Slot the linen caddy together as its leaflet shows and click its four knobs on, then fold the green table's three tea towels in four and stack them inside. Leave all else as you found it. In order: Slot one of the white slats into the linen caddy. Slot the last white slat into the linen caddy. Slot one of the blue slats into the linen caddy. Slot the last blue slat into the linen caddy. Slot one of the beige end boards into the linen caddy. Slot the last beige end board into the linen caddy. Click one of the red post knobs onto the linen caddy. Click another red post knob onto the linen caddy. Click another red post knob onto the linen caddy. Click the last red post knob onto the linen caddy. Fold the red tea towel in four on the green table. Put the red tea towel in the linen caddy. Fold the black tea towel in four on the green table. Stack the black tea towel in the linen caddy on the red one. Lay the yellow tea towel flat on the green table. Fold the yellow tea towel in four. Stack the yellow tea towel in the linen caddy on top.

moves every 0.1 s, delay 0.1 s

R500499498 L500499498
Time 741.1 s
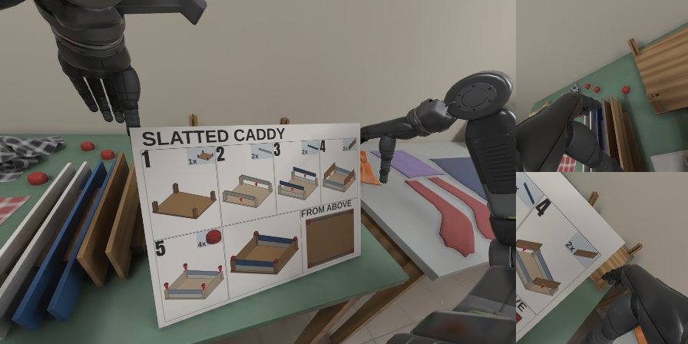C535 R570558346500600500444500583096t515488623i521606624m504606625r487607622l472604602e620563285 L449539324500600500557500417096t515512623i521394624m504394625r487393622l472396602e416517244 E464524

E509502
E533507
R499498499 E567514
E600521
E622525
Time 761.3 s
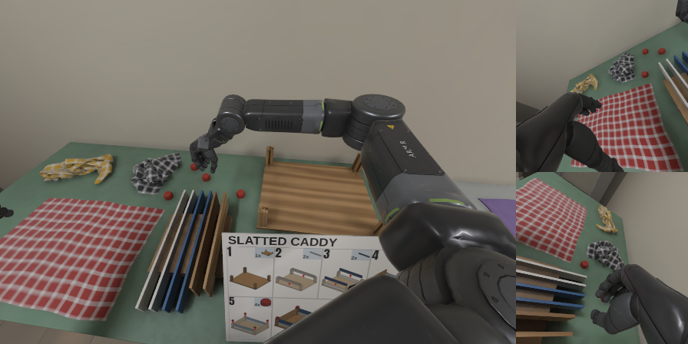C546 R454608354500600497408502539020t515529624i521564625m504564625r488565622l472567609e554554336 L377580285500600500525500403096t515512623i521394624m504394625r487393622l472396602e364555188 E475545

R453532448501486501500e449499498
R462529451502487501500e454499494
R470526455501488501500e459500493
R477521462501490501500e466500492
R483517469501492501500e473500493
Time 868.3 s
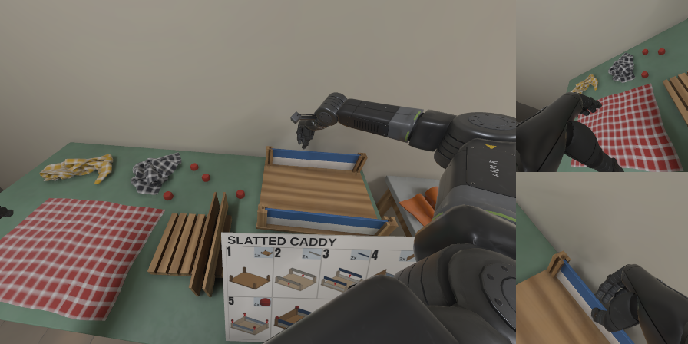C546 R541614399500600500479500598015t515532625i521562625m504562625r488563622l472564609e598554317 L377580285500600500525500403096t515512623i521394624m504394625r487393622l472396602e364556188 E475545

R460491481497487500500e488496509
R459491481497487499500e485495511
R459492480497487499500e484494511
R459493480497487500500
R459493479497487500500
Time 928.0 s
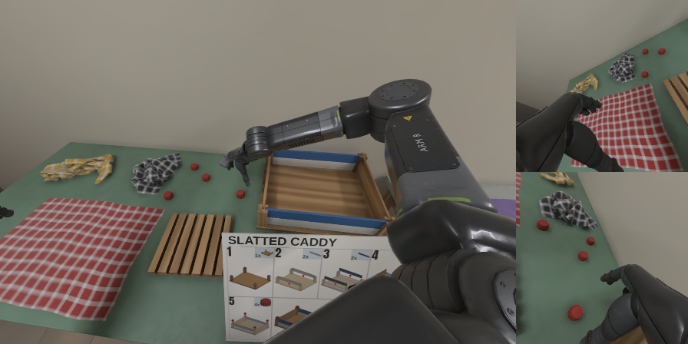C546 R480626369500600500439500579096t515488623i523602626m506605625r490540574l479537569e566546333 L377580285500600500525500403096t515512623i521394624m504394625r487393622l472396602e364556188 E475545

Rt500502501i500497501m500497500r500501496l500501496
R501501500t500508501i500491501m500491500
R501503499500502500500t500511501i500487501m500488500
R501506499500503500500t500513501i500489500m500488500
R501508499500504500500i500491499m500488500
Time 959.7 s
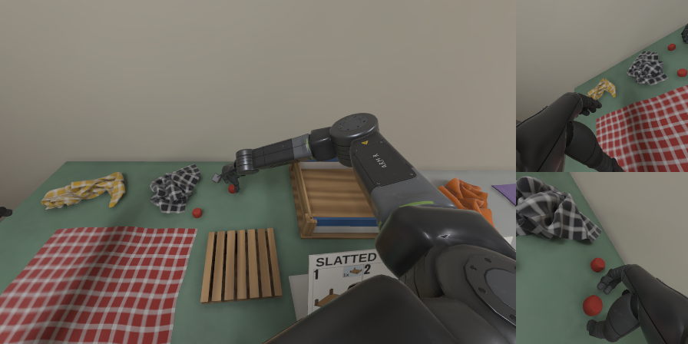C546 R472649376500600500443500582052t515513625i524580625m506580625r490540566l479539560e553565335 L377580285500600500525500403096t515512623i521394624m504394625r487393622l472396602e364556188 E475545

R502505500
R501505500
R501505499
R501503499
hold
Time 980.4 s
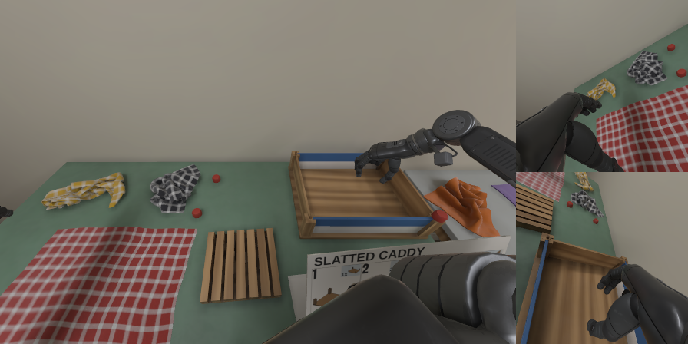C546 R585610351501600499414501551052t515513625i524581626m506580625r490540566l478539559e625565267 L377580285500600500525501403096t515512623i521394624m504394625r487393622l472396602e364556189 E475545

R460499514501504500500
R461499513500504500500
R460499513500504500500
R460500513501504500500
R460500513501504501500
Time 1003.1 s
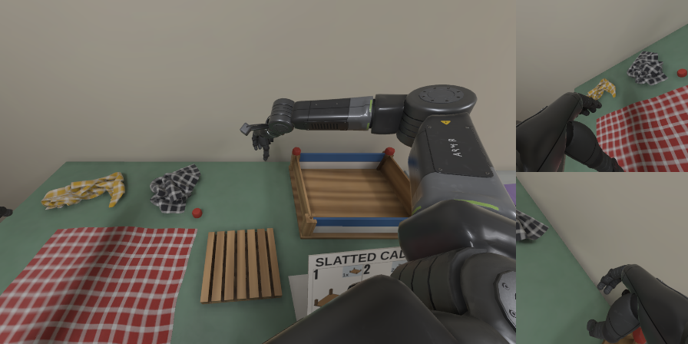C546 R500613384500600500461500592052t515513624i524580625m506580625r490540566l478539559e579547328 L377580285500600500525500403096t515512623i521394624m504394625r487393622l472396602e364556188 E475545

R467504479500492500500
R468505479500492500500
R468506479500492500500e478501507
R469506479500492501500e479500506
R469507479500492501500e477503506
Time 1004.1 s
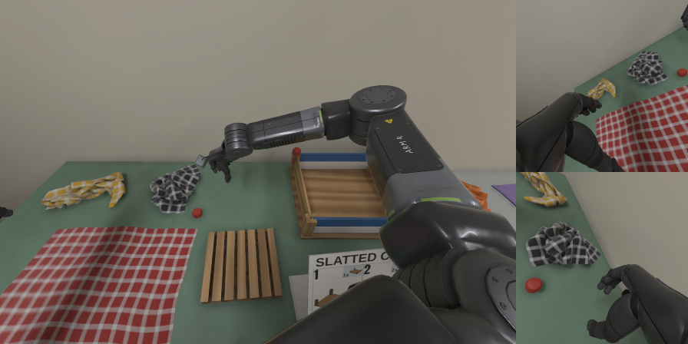C546 R465621363500600500436500577052t515513624i524580625m506580625r490540566l478539559e556550335 L377580285500600500525500403096t515512623i521394624m504394625r487393622l472396602e364556188 E475545

R471514480500492501500
R473517481500494501500
R476522482500495500500e474513499
R477525483500496500500e474515498 Le499500500
R481525486500497501500e478516498
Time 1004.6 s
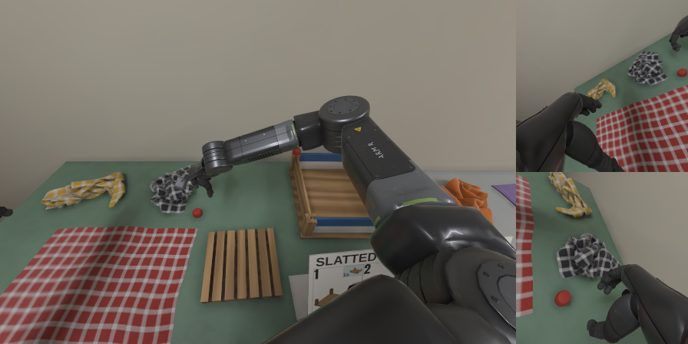C546 R451629354501600500427500569052t515513624i524580625m506580625r490540566l478539559e543556336 L377580285500600500525500403096t515512623i521394624m504394625r487393622l472396602e365555188 E475545

R486527487500498500500 Le500505501
R489516492501498501500
R492512494
R497508497
hold
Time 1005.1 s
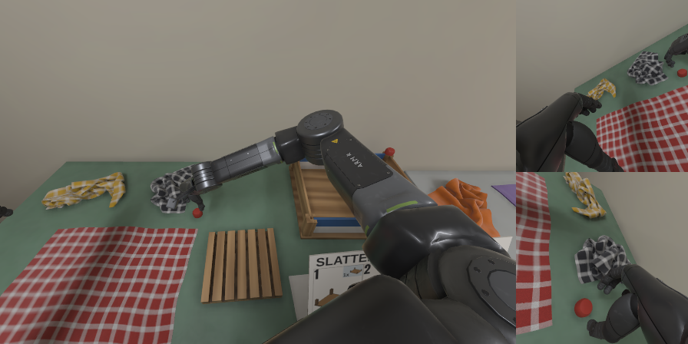C546 R442641348500600500424500565052t515513624i524580625m506580625r490540566l478539559e534563335 L378580285500600500525500403096t515512623i521394624m504394625r487393622l472396602e365556189 E475545

hold
R502499499
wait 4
R502499500
hold
hold
hold
R501500500
R501502500
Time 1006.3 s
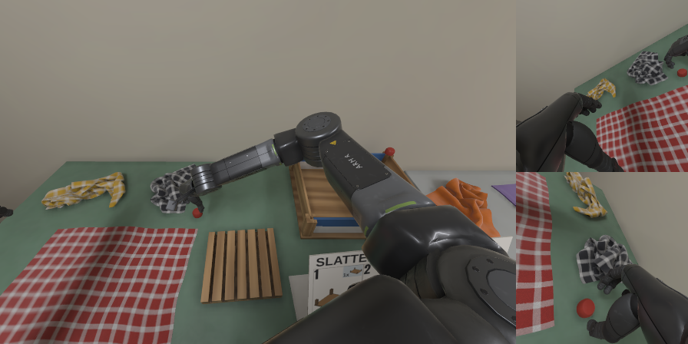C546 R441643347500600500424500565052t515513624i524580625m506580625r490540566l478539559e533564335 L377580285500600500525500403096t515512623i521394624m504394625r487393622l472396602e365556189 E475545

R502504499
R502505499
R501505500
R501505500
R501505499
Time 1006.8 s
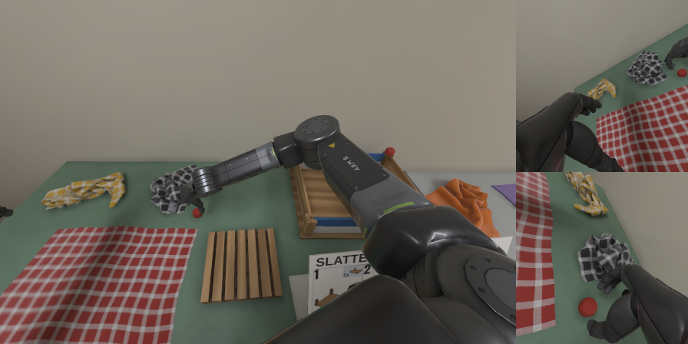C546 R441645347500600500424500565052t515513624i524580625m506580625r490540566l478539559e533566335 L377580285500600500525500403096t515512623i521394624m504394625r487393622l472396602e365556189 E475545

R501505499
R501504499
R501504499
R501504499
R501505500
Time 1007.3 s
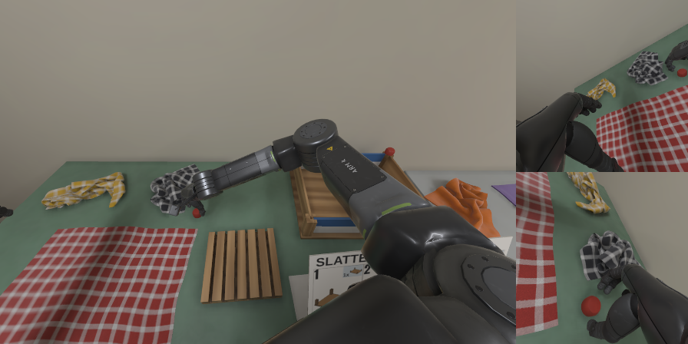C546 R441648347500600500424500565052t515513624i524580625m506580625r490540566l478539559e533568334 L377580285500600500525500403096t515512623i521394624m504394625r487393622l472396602e365556189 E475545

R502505500499500500500
R502505499
R501505499
R501505499
R501503499
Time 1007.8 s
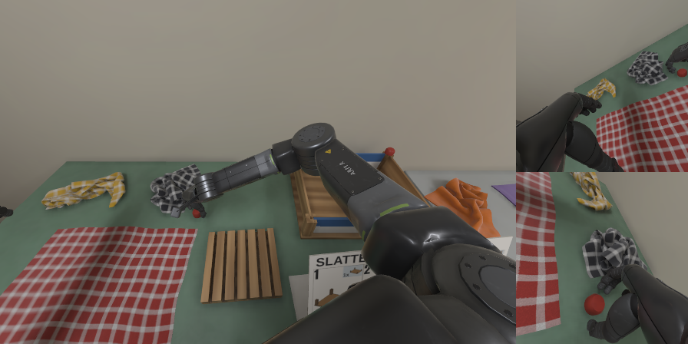C546 R441652347500600499424501565052t515513624i524580625m506580625r490540566l478539559e532570334 L377580285500600500525500403096t515512623i521394624m504394625r487393622l472396602e365556189 E475545

hold
R501499500
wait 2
Rt500505500i500495500m500495500
hold
Ri500495500m500495500
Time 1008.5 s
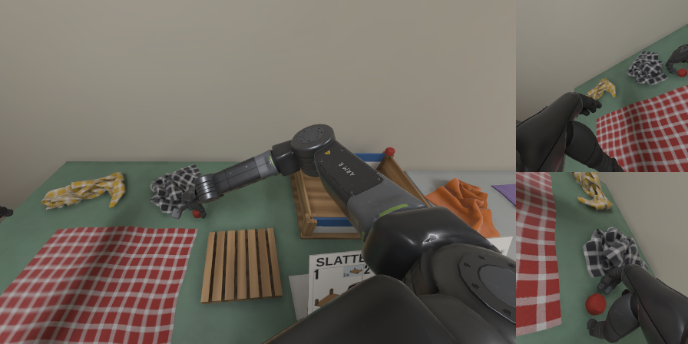C546 R441653347500600499424501565048t515515624i524578625m506578625r490540566l478539559e532571334 L377580285500600500525500403096t515512623i521394624m504394625r487393622l472396602e365556189 E475545

Rt500504500i500495500m500495500
Ri500495500m500495500
Rt500503500i500495500m500495500
Rt500503500i500495500m500495500
Rt500503500i500495500m500495500
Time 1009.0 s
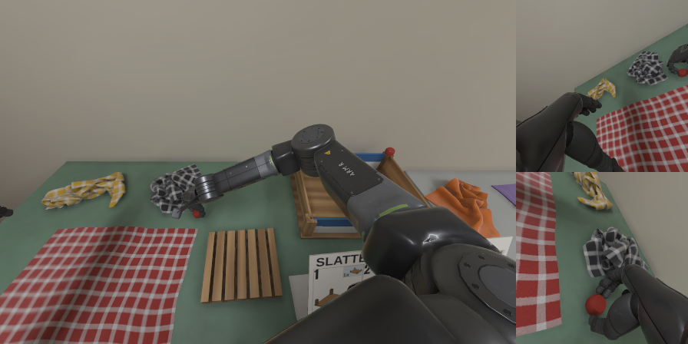C546 R441652347500600499424501565036t515520624i524571625m506571625r490540566l478539559e532571334 L377580285500600500525500403096t515512623i521394624m504394625r487393622l472396602e365556189 E475545

Rt500503500i500495500m500495500
Rt500499500i500501500m500495500
Rt500501500i500499500m500499500
Rt501513498i499494498m500496498r500500499l501501499
Rt502523494i499489497m500492496r500500497l501501497
Rt502520496
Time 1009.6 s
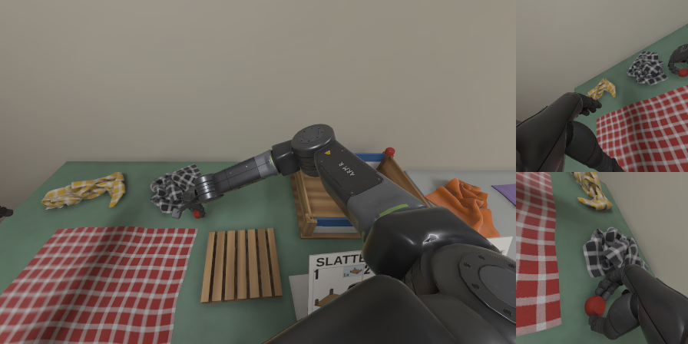C546 R441652347500600499424501565030t515521624i524567625m506566625r490540566l478539559e532571334 L377580285500600500525500403096t515512623i521394624m504394625r487393622l472396602e365556189 E475545

Rt502522494i499489497m499491496r500500497
Rr500500497l501500498
Rt502522494l500500498
Rt502523494i498489497r500500497l500500498
Ri498488497m500490497r500501497l500500498
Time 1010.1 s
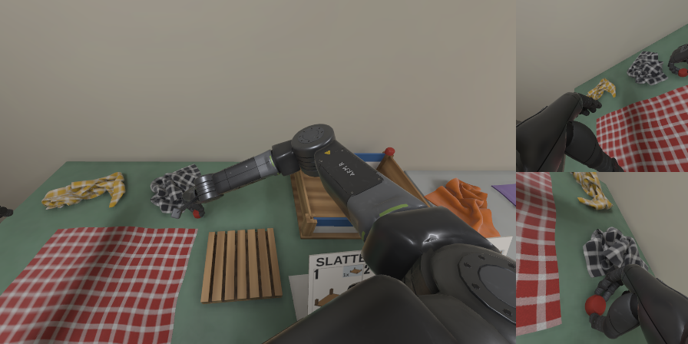C546 R441652347500600499424501565027t515523624i524567625m506565625r490540561l479540555e532570334 L377580285500600500525500403096t515512623i521394624m504394625r487393622l472396602e365556189 E475545

Rt502524493m500490496l500501498
Rr500501497l500501498
R501496500t502525492i498487496l500501498
R501490500m500489496r500501498
R501481500t503525492i498486496m500489495l500501499
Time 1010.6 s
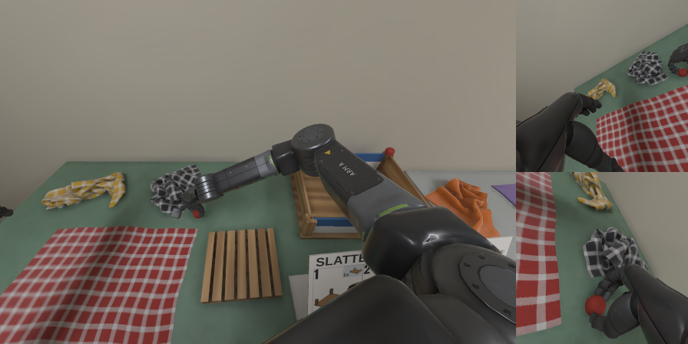C546 R441652347500600499424501565026t515524624i524566625m506565625r490541557l478541552e532570334 L377580285500600500525500403096t515512623i521394624m504394625r487393622l472396602e365556189 E475545

R502474499t503520493i498488496m500489495r500501499e503483503
R504468499500497500500t501510497i499493498m500493498r500501500e506478504
R509464498500493500500t501508498i499493499m500494500e515473505
R512471497500492500500t498488506i501504503m500505505r500498510l501497509e516479504
R508485498t498490506i501503502m500503504e510489502
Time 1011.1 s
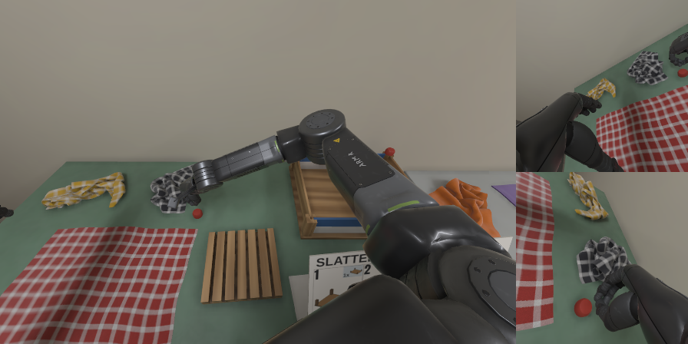C546 R443638347500600500421500561000t517546618i522555623m506552621r490543556l478542551e536561335 L378580285500600500525500403096t515512623i521394624m504394625r487393622l472396602e365556189 E475545

Rt499493505i501500502m500501503e502497500 Le500498499
R501500500500500500500t500500502m500497501
Rt500504500i500496500m500496500
Rt500505500i500494500m500496500
Rt500504500i500496500m500499500
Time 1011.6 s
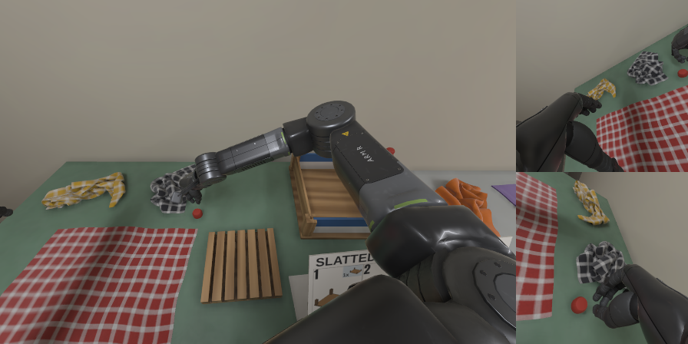C546 R444635347500600500419500558000t515539624i524555626m506553625r490540566l479539560e538558336 L377580285500600500525500403096t515512623i521394624m504394625r487393622l472396602e365556189 E475545

Rt501509497i499495498m500496498r500500499l500500499
R501500499t501504498i499501499m500501499
R500501499t500488500i501514501m500514501
R500503500t500475501i501523501m501522501r500500501
R500504500t500472501i500520500m500524500l500500501
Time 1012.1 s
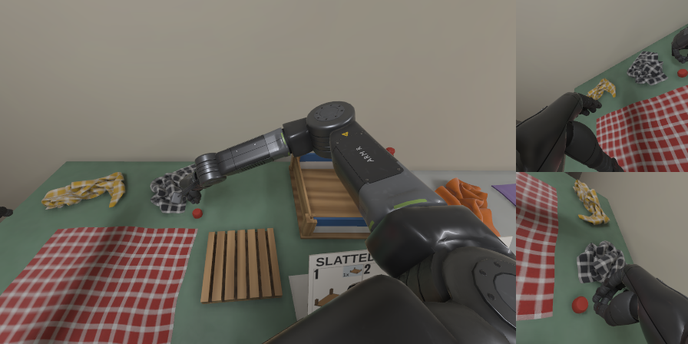C546 R444635347500600500419500558000t515541623i523555625m506554625r490540565l478539559e538558336 L377580285500600500525500403096t515512623i521394624m504394625r487393622l472396602e365556189 E475545

R500505499i499517499m500517500
R499505498
R499505499m500504500
R499505499
R499506499
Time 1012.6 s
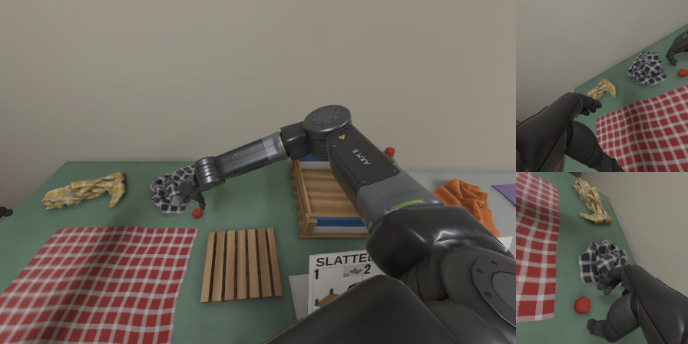C546 R443638346500600500419500558050t515514624i523579625m506579626r490540566l478539560e537561336 L377580285500600500525500403096t515512623i521394624m504394625r487393622l472396602e365556189 E475545

R499506499
R499506499
R499506499
R499505499
R499504500
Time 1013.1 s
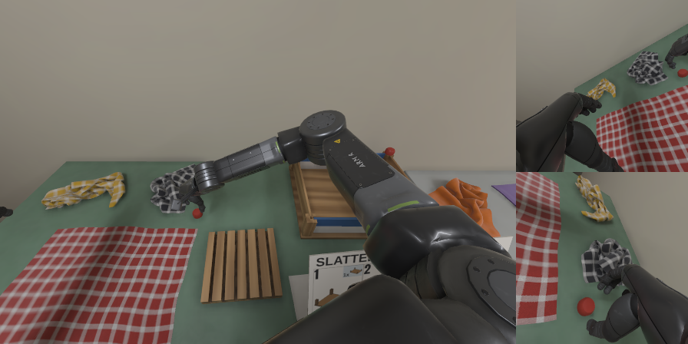C546 R442642346500600500419500558052t515513624i523580625m506580625r490540566l478539560e535563335 L377580285500600500525500403096t515512623i521394624m504394625r487393622l472396602e365556189 E475545

R499504499
R500503499
hold
hold
hold
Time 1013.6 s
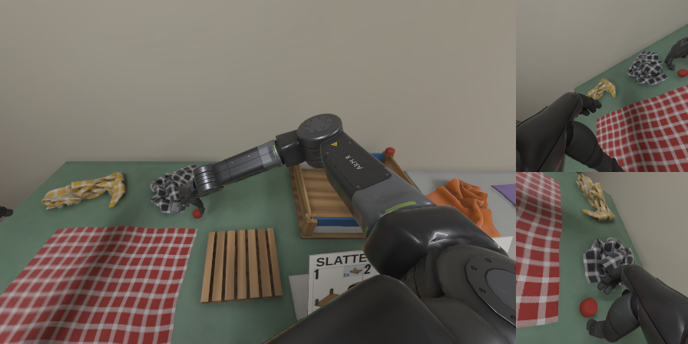C546 R441644346500600500419500558052t515513624i523580625m506580625r490540566l478539560e534565335 L377580285500600500525500403096t515512623i521394624m504394625r487393622l472396602e365556189 E475545

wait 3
R501500500
R501502500
R501504499
R501505499
R501505499
R502505499
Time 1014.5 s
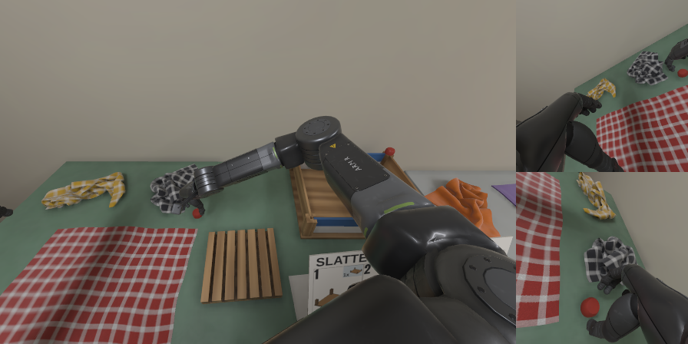C546 R441646346500600500419500558052t515513624i523580625m506580625r490540566l478539560e534566335 L377580285500600500525500403096t515512623i521394624m504394625r487393622l472396602e365556189 E475545

R502505500
R501505500
R501505500
R501505500e497502499
R501505500e497502499
